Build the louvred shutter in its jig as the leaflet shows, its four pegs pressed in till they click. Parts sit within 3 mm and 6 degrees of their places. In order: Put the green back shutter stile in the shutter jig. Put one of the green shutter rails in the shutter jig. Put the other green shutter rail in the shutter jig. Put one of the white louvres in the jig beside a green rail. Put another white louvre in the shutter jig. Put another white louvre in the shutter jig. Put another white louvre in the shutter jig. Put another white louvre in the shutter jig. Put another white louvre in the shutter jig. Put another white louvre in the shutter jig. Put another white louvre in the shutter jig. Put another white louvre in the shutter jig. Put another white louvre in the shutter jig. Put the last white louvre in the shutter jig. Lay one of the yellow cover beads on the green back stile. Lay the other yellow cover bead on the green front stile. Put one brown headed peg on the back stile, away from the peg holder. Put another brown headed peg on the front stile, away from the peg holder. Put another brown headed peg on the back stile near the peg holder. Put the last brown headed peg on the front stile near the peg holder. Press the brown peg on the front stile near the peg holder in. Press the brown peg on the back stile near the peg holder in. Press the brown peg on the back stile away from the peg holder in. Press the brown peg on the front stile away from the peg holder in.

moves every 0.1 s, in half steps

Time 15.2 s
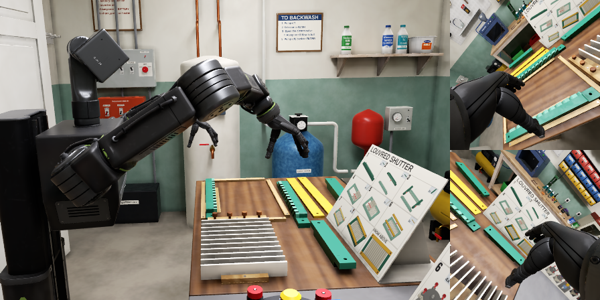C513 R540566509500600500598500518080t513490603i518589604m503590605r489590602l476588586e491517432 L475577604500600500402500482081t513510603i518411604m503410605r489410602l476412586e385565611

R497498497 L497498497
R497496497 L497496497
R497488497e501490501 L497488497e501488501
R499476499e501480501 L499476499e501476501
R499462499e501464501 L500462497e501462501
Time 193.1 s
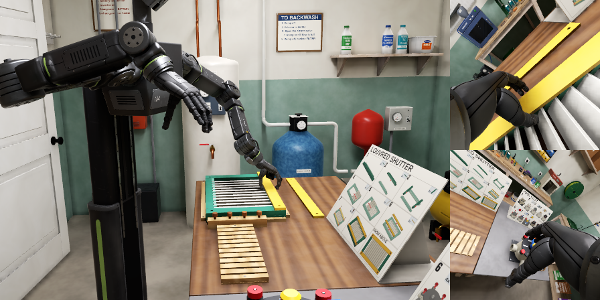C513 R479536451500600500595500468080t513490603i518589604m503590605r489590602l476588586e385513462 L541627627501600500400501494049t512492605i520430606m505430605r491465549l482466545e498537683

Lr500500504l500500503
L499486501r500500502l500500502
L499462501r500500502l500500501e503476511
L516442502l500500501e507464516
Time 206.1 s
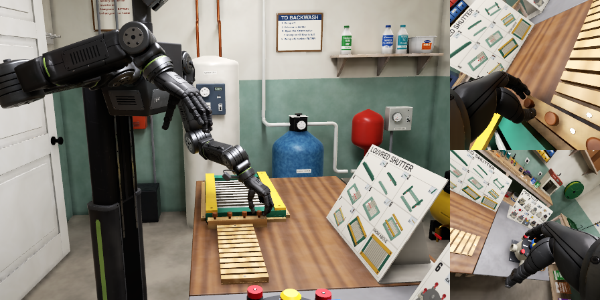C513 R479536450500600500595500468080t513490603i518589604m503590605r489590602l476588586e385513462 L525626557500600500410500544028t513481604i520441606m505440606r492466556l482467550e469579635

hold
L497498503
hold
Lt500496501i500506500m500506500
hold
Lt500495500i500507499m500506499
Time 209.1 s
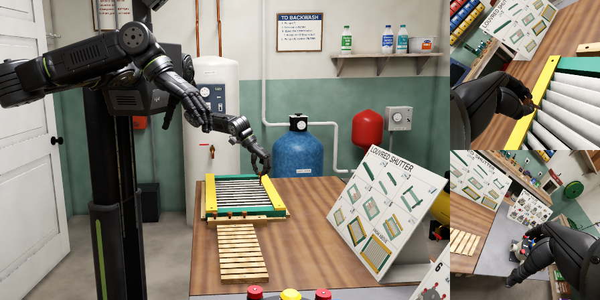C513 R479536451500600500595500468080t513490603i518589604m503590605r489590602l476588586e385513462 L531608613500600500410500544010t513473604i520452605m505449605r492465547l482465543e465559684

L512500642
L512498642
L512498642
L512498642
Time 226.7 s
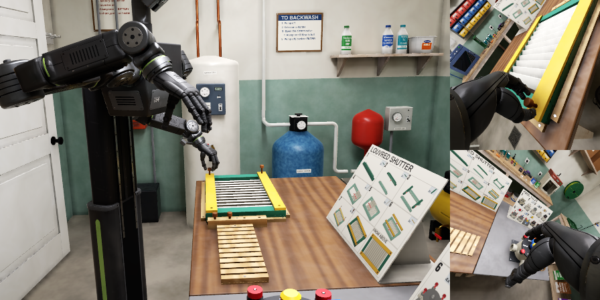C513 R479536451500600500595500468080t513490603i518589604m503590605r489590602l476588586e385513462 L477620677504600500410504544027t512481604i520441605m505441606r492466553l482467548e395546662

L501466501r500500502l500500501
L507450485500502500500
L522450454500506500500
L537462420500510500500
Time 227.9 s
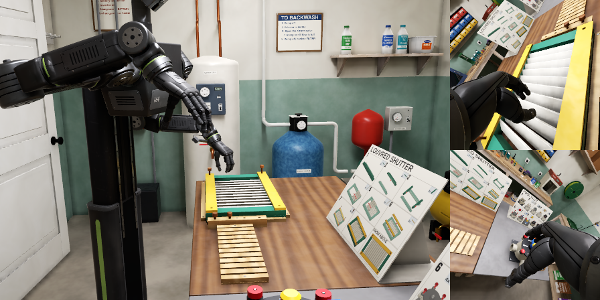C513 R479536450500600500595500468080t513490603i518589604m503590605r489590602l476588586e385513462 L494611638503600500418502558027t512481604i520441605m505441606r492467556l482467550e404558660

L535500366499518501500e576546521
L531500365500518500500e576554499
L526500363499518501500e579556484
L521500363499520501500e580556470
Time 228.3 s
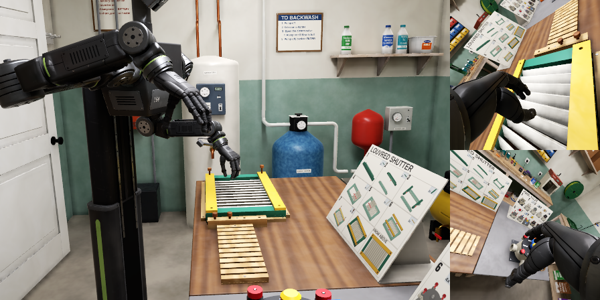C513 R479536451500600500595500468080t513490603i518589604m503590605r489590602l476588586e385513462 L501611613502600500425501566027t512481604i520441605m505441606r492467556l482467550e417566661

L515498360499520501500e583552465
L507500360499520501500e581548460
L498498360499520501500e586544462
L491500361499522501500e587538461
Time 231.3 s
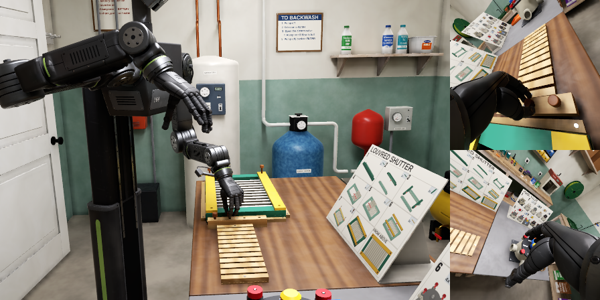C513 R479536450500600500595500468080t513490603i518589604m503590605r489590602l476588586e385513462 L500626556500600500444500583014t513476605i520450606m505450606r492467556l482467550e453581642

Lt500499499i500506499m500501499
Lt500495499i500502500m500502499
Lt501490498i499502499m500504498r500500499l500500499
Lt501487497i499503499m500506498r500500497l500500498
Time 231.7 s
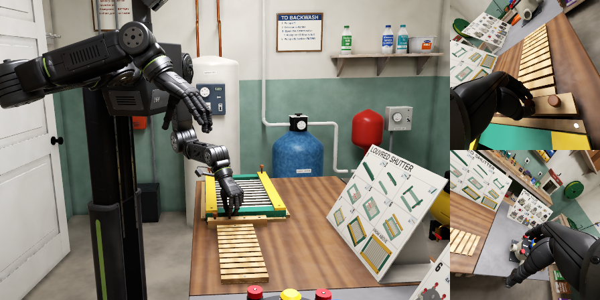C513 R479536450500600500595500468080t513490603i518589604m503590605r489590602l476588586e385513462 L500626556500600500444500583012t512476605i520452606m506451606r492467556l482467550e453581642

L497488503i499504498
L497468503i499505498l500500498
L500442503t501490497m499506497r500500498l500500498
L500420503r500500498
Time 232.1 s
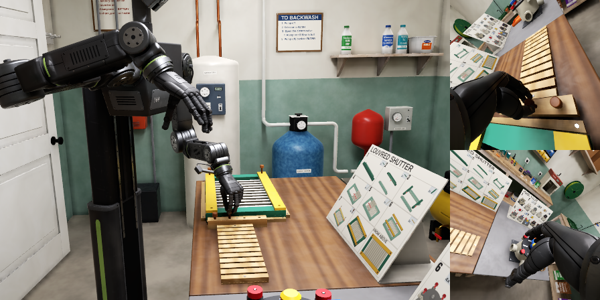C513 R479536450500600500595500468080t513490603i518589604m503590605r489590602l476588586e385513462 L500622556500600500444500583011t513475605i520451606m506451606r492467553l482467548e453581642

L518414510500494500500
L548422523500484500500t501488497i499505498r500500498l501499498
L584444538500470500500t501487496i499506498m500506497r500500498e554496507
L612466550500462500500m500507497r500500498e563492511
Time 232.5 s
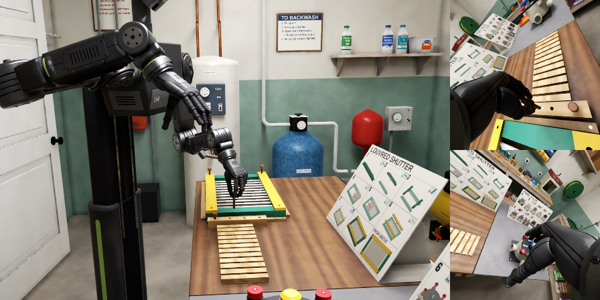C513 R479536450500600500595500468080t513490603i518589604m503590605r489590602l476588586e385513462 L504611557500600500440500580010t513475605i520452605m505451606r492467551l482466546e457580641

L629484559500456500500t501486496r500499498l500500498
L635494562500454500500i498507498
L633498560500454500500
L632498559500454500500r499499499l500499499
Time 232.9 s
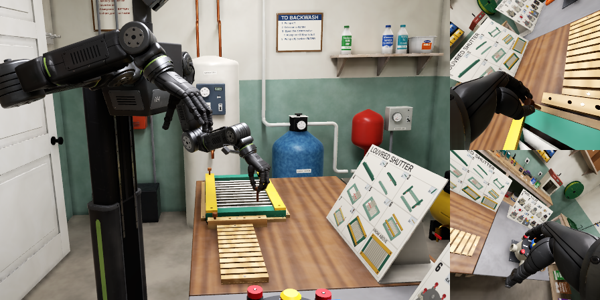C513 R479536451500600500595500468080t513490603i518589604m503590605r489590602l476588586e385513462 L525608566499600500423500564010t513474605i520452606m506451606r492466549l482466544e466579642

L614504552499460499500
L583518540500470497500
L549524525500482497500
L522518515r500499499
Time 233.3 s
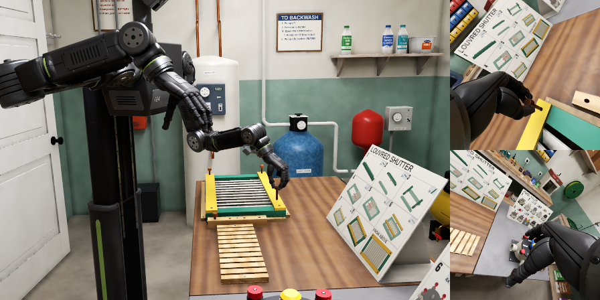C513 R479536450500600500595500468080t513490603i518589604m503590605r489590602l476588586e385513462 L543610574499600499411500545010t513474605i520452606m506451606r491465548l482465543e472578639

hold
L500502503t500490498i499505498m499505498
hold
L499500501
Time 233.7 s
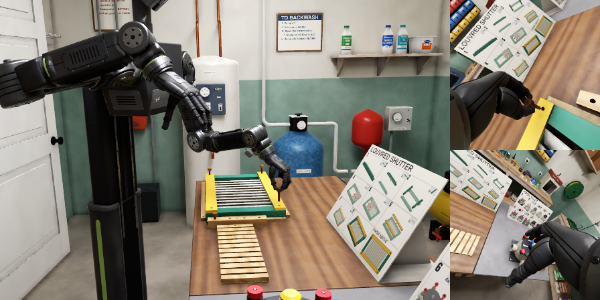C513 R479536450500600500595500468080t513490603i518589604m503590605r489590602l476588586e385513462 L544611575500600500410500544011t512475605i520452606m505451606r491464547l482465543e472578639

Lt501490497
L500504503
L500508503499500501500
L501512501497500503500
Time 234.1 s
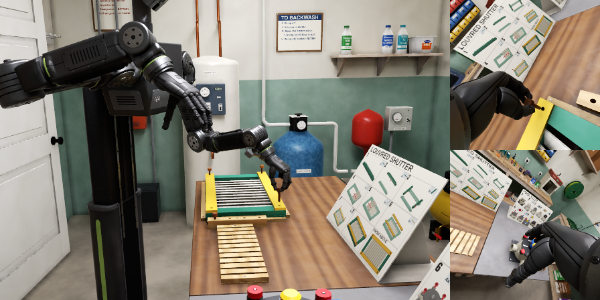C513 R479536450500600500595500468080t513490603i518589604m503590605r489590602l476588586e385513462 L544612575500600499410500544011t512475605i520452606m505451606r491464547l482465543e472578639

L501514501
L501514501
L499514501
L499514501
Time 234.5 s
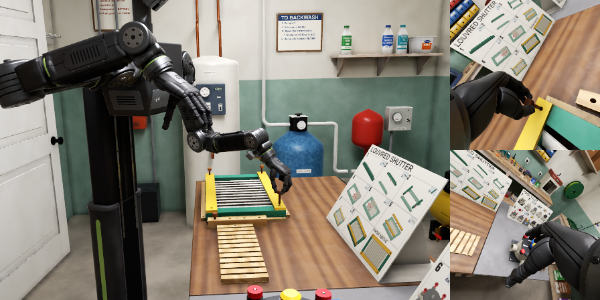C513 R479536450500600500595500468080t513490603i518589604m503590605r489590602l476588586e385513462 L545614574499600498410500544011t512475605i520452606m505451606r491464547l482465543e472578639

L497516503
L500514503
L500512503
L500510503
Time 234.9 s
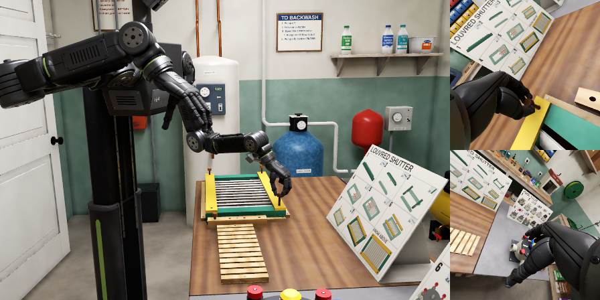C513 R479536450500600500595500468080t513490603i518589604m503590605r489590602l476588586e385513462 L545617574499600498410500544011t512475605i520452606m505451606r491464547l482465543e471578639

L500512503
L497512503
L497514503
L497512503
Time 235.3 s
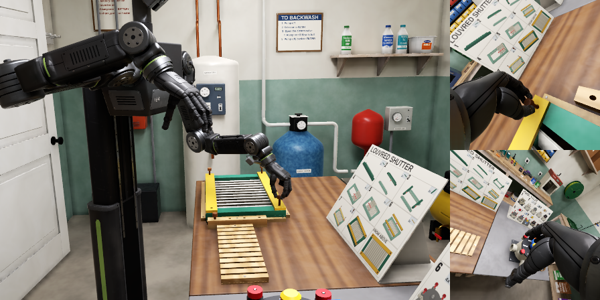C513 R479536450500600500595500468080t513490603i518589604m503590605r489590602l476588586e385513462 L545619574499600498410500544011t512475605i520452606m505451606r491464547l482465543e471578639

L500512503
L500498503t501488497i499506498m500506498
hold
Lt501487497
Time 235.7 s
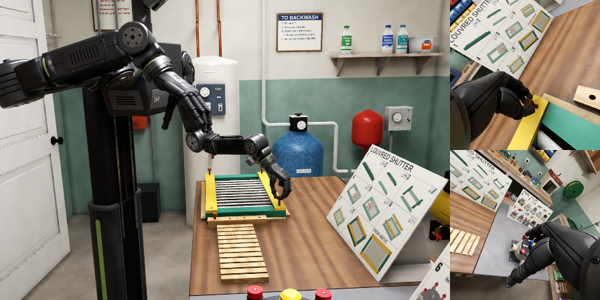C513 R479536450500600500595500468080t513490603i518589604m503590605r489590602l476588586e385513462 L545619574499600498410500544010t512475605i520452605m505451606r491464547l482465543e471578639

Lm500506497
hold
hold
Lt501490497i499505498m500505498
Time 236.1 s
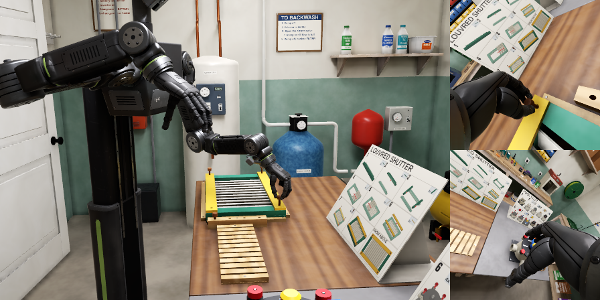C513 R479536450500600500595500468080t513490603i518589604m503590605r489590602l476588586e385513462 L545619574499600498410500544010t512475605i520452605m505451606r491464547l482465543e471579639

L499502501
L500504503
hold
L500506503t501488497i498506498
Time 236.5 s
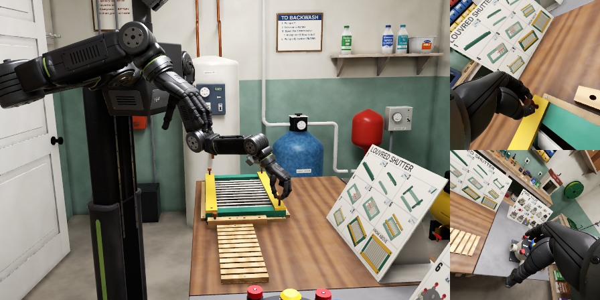C513 R479536450500600500595500468080t513490603i518589604m503590605r489590602l476588586e385513462 L545619574499600498410500544010t513475605i520452605m505451606r491464547l482465543e471578639

L499508501m500506498
Lt501486496i498507498m499507497
L500500503
hold
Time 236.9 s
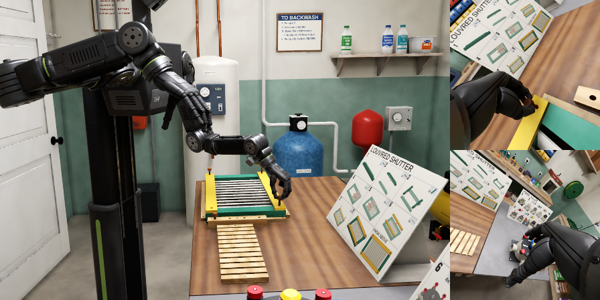C513 R479536450500600500595500468080t513490603i518589604m503590605r489590602l476588586e385513462 L545619574499600498410500544010t513475605i520452605m505452606r491464547l482465543e471578638

Lm500506497
hold
L497500503
hold
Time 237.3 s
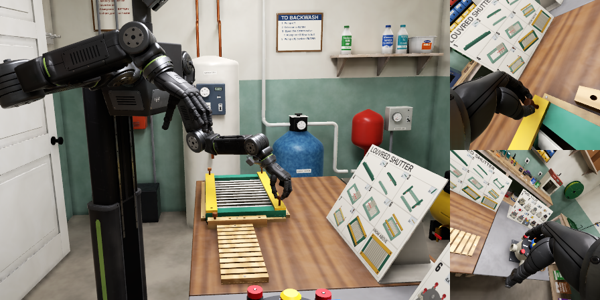C513 R479536450500600500595500468080t513490603i518589604m503590605r489590602l476588586e385513462 L545619574499600498410500544010t512475605i520452606m505452606r491464547l482465543e471578639

Lt501488497i499506498m500505498
Lt500495499i500502499m500502499
Lt500501500i500499500m500499500
Lt500501500m500499500
Lt500502500i499498500m500498500
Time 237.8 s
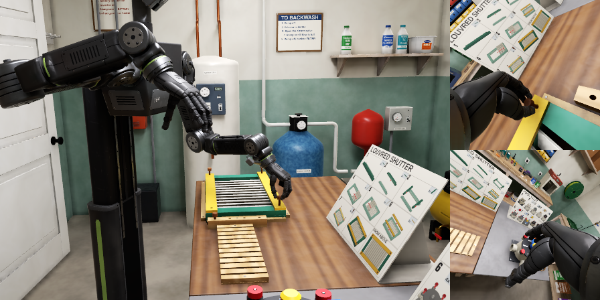C513 R479536450500600500595500468080t513490603i518589604m503590605r489590602l476588586e385513462 L545619574499600498410500544013t512476605i520451606m505450606r491464547l482465543e471579639

Lt500502500i500498500m500498500
Lt500504500i500495500m500495500
Lt500506500i500491500m500491500r500502502l500500502
Lt500503500m500493500r500501505l500501503
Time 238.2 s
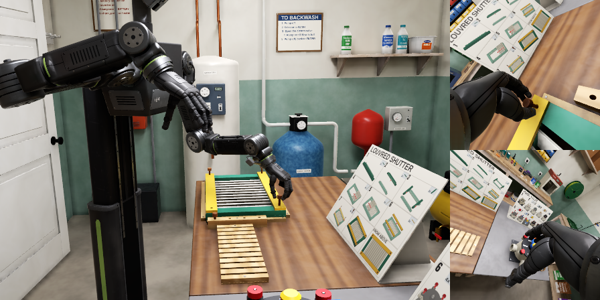C513 R479536450500600500595500468080t513490603i518589604m503590605r489590602l476588586e385513462 L545619574499600498410500544022t512480605i520446606m505445606r491465547l482465543e471579639

Lr500501504
Ll501502504
Lt500499500r500500502l500501503
Ll500500502
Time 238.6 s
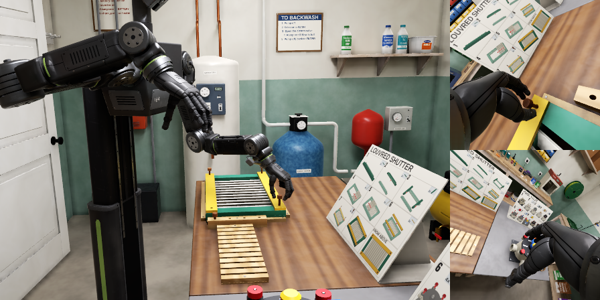C513 R479536450500600500595500468080t513490603i518589604m503590605r489590602l476588586e385513462 L545619574499600498410500544028t512481605i520441606m505441606r492466552l482467548e471579639

L499480501r500500502l500500501
L496456501r500500502l500500501
L470444492500508500500l501501502
L434450480500518500500r500500502l500500501
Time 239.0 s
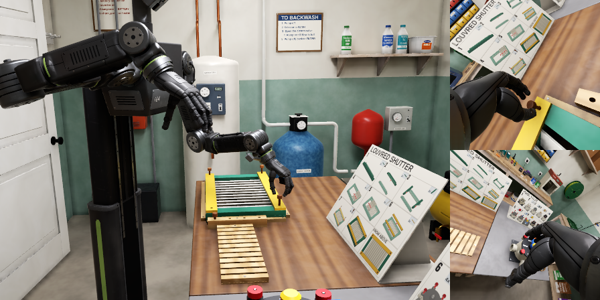C513 R479536450500600500595500468080t513490603i518589604m503590605r489590602l476588586e385513462 L544614574499600498410500545027t512481605i520441606m505441606r492466554l482467549e471578639

L397470468500530500500l501500501
L375484460500536500500
L364496457500540500500
L361500454500540500500
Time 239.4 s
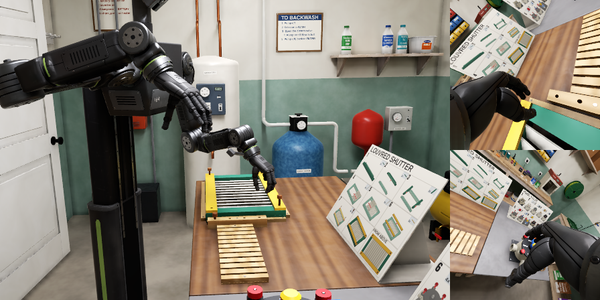C513 R479536450500600500595500468080t513490603i518589604m503590605r489590602l476588586e385513462 L526610568499600499420500560027t512481605i520441606m505441606r492466556l482467550e464579642

L361502454500542500500
L361502454500542500500
L362514455500540500500
L368528458500534500500
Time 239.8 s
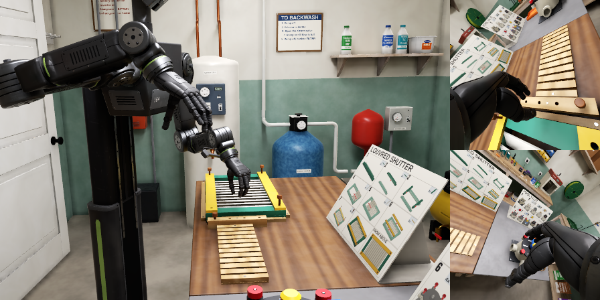C513 R479536450500600500595500468080t513490603i518589604m503590605r489590602l476588586e385513462 L507611561500600500433500575027t512481605i520441606m505441606r492466556l482467550e456580645

L389552465500524500500
L416572473500514500500
L448576484
L473566492
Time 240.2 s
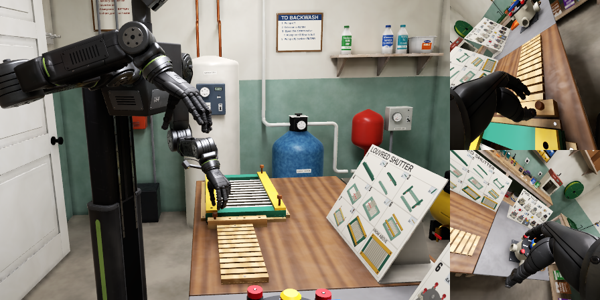C513 R479536450500600500595500468080t513490603i518589604m503590605r489590602l476588586e385513462 L489621555500600500444500583027t512481605i520441606m505441606r492466556l482467550e449580644

L489542500
L497522503
hold
hold
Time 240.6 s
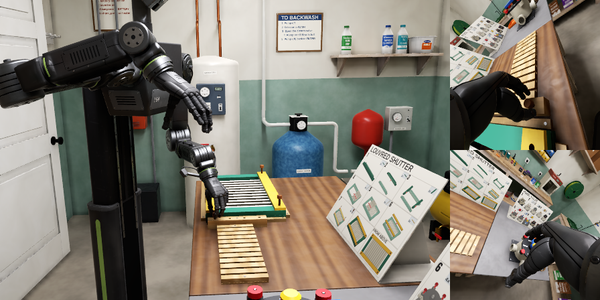C513 R479536450500600500595500468080t513490603i518589604m503590605r489590602l476588586e385513462 L488626555500600500444500583027t512481605i520441606m505441606r492466556l482467550e448580644

hold
Lt500496500i500503500m500503500
Lt500493500i500506500m500506500
Li500506500
Lt500493499i500507499m500506499
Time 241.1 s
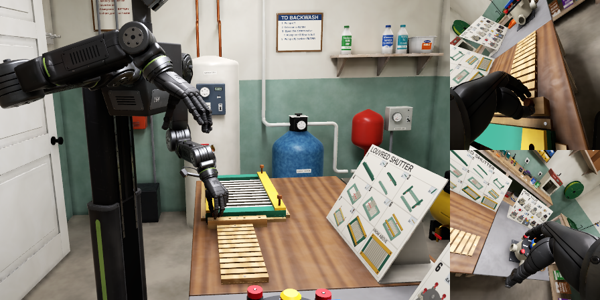C513 R479536450500600500595500468080t513490603i518589604m503590605r489590602l476588586e385513462 L488626555500600500444500583016t512475605i520446606m505446606r492466556l482467550e448580644

Lt500493499i500506499m500506499
Lt500499500i500506500m500501500
Lt500498499i500499500m500501499
Lt501493497i500501499m500503498r500500499l500500499
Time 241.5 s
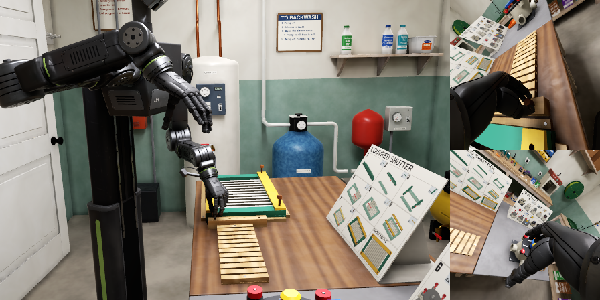C513 R479536450500600500595500468080t513490603i518589604m503590605r489590602l476588586e385513462 L488626555500600500444500583013t512474605i520449606m505448605r492466556l482467550e448580644

Lt501488496i499502498m500505498r500500497l500500498
Lt501490498
L499498501i499504499l501500498
L499484501r500500498l501500498
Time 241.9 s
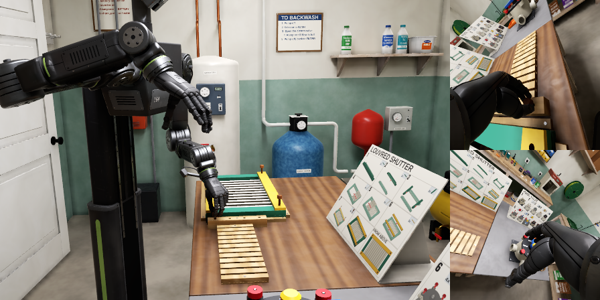C513 R479536451500600500595500468080t513490603i518589604m503590605r489590602l476588586e385513462 L488626555500600500444500583011t513472605i520449605m505448605r492466553l483467548e448580644

L499466501r500500498
L499446501
L499434504t500491497r500500498l500500498
L497422517
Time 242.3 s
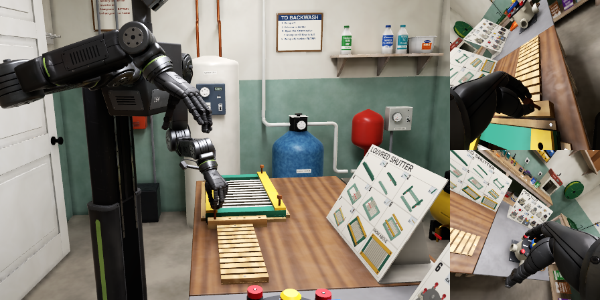C513 R479536450500600500595500468080t513490603i518589604m503590605r489590602l476588586e385513462 L487618555500600500444500583011t513472605i520449605m505448605r492466551l483467546e448580644

L492418535
L486434563m499506498r500499498l500500498
L480462586t501489497
L482494585t501488496i499505498m500507497r500499498l500499499
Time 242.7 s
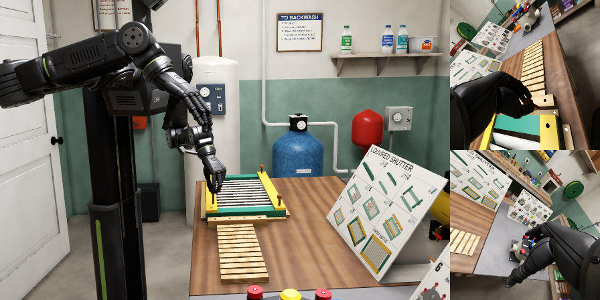C513 R479536450500600500595500468080t513490603i518589604m503590605r489590602l476588586e385513462 L485608564500600500444500583011t513472605i520449605m505448605r492465549l482467544e446578651

L486518563l500499499
L491524537r500499499
Ll500499499
Lt500490497i500504499m499505498
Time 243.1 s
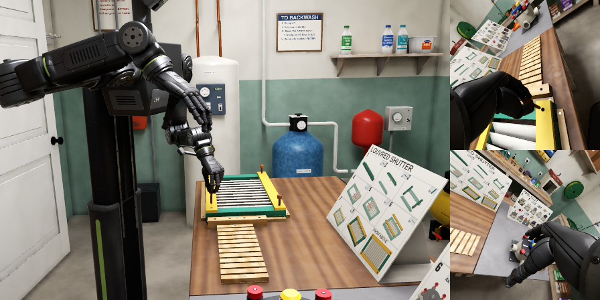C513 R479536451500600500595500468080t513490603i518589604m503590605r489590602l476588586e385513462 L484611570500600500444500583011t513472604i519450605m506448605r492465547l482465543e444575659

Lr499499499
L500500503t500492497i500503499
hold
L500502503t500492498
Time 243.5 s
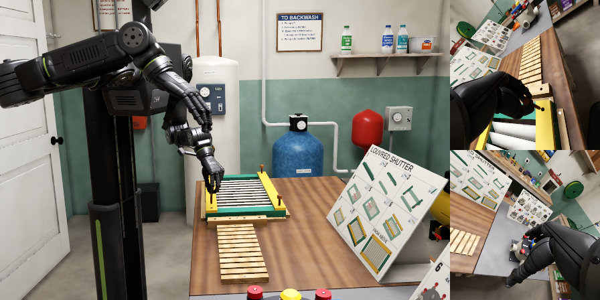C513 R479536451500600500595500468080t513490603i518589604m503590605r489590602l476588586e385513462 L484611570500600500444500583011t513472604i520450605m505448605r491464547l482465543e444575660

L499506504497500497500
L499510504
L497512506494500497500
L497514506494500497500
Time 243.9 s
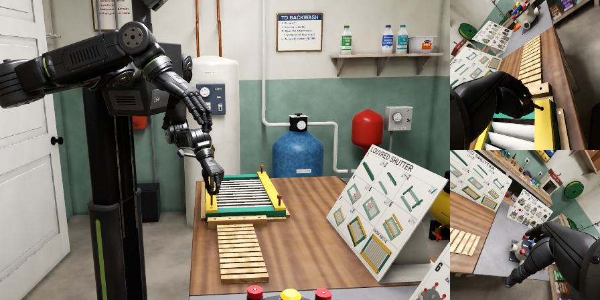C513 R479536450500600500595500468080t513490603i518589604m503590605r489590602l476588586e385513462 L484613571501600498444502583011t513472605i520450605m505448605r491464547l482465543e444575661

L496514504
L497514503
L499514501
L500514503
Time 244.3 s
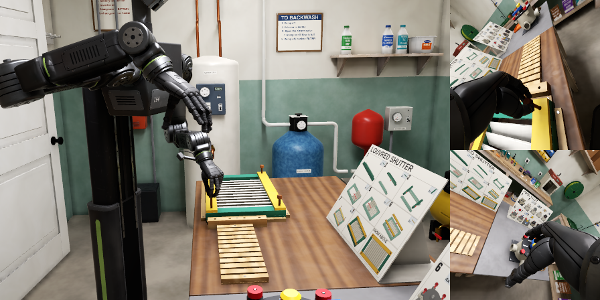C513 R479536451500600500595500468080t513490603i518589604m503590605r489590602l476588586e385513462 L484615571502600497444504583011t513472605i520450605m505448605r491464547l482465543e443574662

L500514503
L500512503
L500512503
L500512503
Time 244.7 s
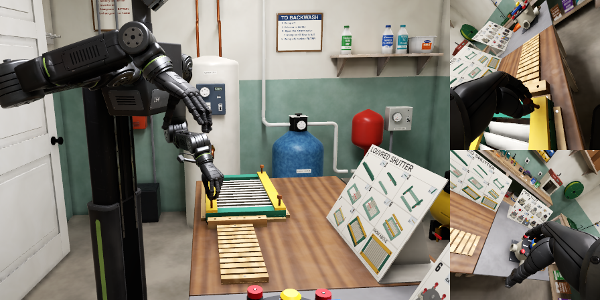C513 R479536450500600500595500468080t513490603i518589604m503590605r489590602l476588586e385513462 L484617571502600497444504583011t513472605i520450605m505448605r491464547l482465543e443574662

L500514503
L500514503
L500514503t499492497
hold
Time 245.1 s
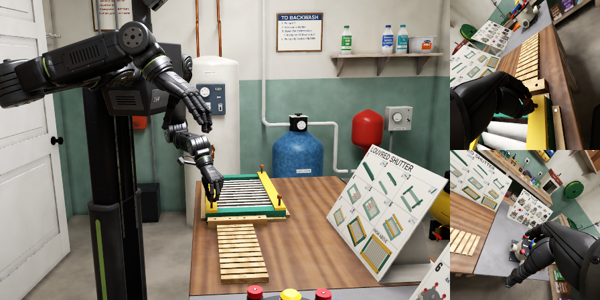C513 R479536450500600500595500468080t513490603i518589604m503590605r489590602l476588586e385513462 L484620571502600497444504583011t513472604i520450605m505448605r491464547l482465543e443574662

Lt499491497
Lt499490497i499504499m500506498
Lt500489496m500506497
L499502501
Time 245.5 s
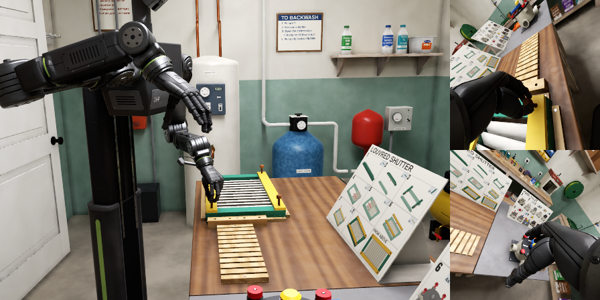C513 R479536450500600500595500468080t513490603i518589604m503590605r489590602l476588586e385513462 L484620571502600497444504583010t512472604i520450605m505448605r491464547l482465543e443574662

Lt500490497
Lt500496499i500502499m500503499
Lt500501500i500499500m500500501
Lt500501500m500499500
Lt500502500i500498500m500498500
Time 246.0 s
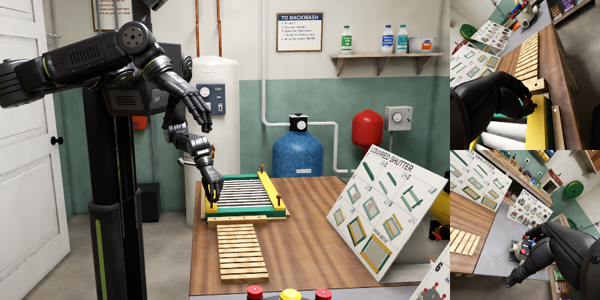C513 R479536450500600500595500468080t513490603i518589604m503590605r489590602l476588586e385513462 L484620571502600497444504583013t512474604i520449605m505447606r491464547l482465543e443574662

Lt500502500i500497500m500498500
Lt500504500i500496500m500496500
Lt500505500i500494500m500495500r500501504l500501503
Lr500501503
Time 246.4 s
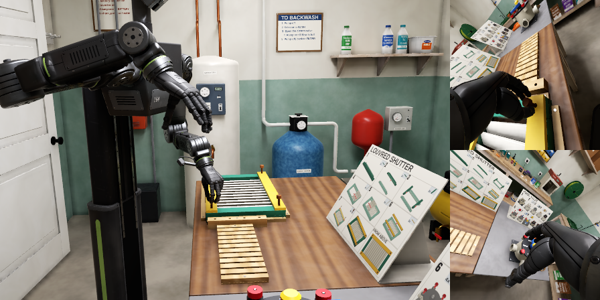C513 R479536450500600500595500468080t513490603i518589604m503590605r489590602l476588586e385513462 L484620571502600497444504583019t512476604i520446605m505444605r491464547l482465543e443574662

Lt501503500i500496501r500502506l501502505
Lm501499500r500500503l500500503
L500482503r500499503l500500503
L500460503r500500502e508500503
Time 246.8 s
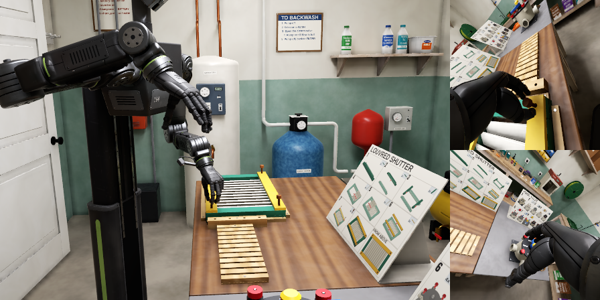C513 R479536450500600500595500468080t513490603i518589604m503590605r489590602l476588586e385513462 L484620571502600497444504583026t513480604i520441606m505441605r491465553l481466548e443574662

L500446503497492497500e492498500
L499448501493480490500l501500501e465496495
L497462503489468486500r500500501e431492489
L494478503486462483500r500500501
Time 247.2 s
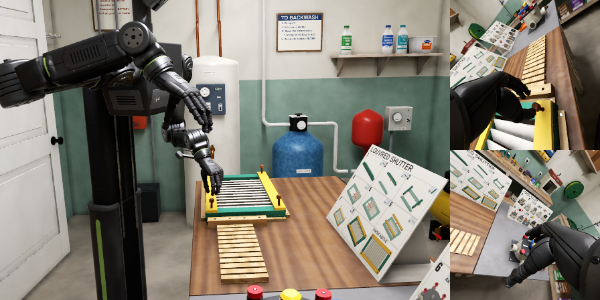C513 R479536450500600500595500468080t513490603i518589604m503590605r489590602l476588586e385513462 L484612571506600494438508578027t513480604i520441606m506441605r491466554l482467549e439574661

L493488504485458481500l500501501
L494494503483458480500r500501501
L496496504482456481500e402474464
L496498504483458483500e417474466
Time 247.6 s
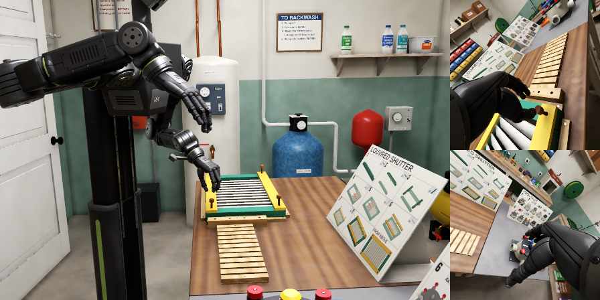C513 R479536450500600500595500468080t513490603i518589604m503590605r489590602l476588586e385513462 L484610571518598488423522560027t513480604i520441606m506441605r491466556l482467550e422571657

L496498504486464486500e440480472
L496498501490472487500e458484477
L497498500493482490500
hold
